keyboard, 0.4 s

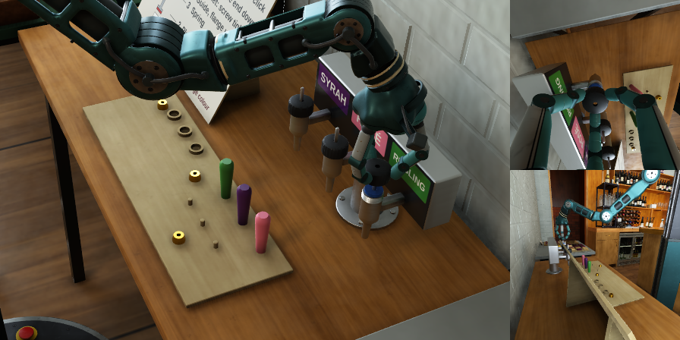R 214 792 918, 0 100 0, -97 0 25, 35, tips 0 -25 152, 23 13 152, -23 13 152. Base. Camera 1010, 3 66 75, 100 -4 0

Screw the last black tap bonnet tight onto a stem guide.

> f11 x15
